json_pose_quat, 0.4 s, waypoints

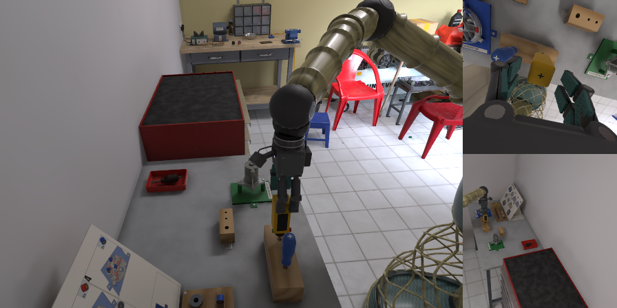R 724 215 238, -1 2 -100, 26 -97 -2, 70. Camera 729 699 695, 20 -79 -57, -98 -22 -4
{"arm": {"position": [0.724, 0.215, 0.238], "rotation": [0.012, -0.991, -0.130, 0.002], "gripper": 0.070}}

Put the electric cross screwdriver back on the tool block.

{"arm": {"position": [0.723, 0.215, 0.292], "rotation": [0.011, -0.991, -0.130, 0.002]}}
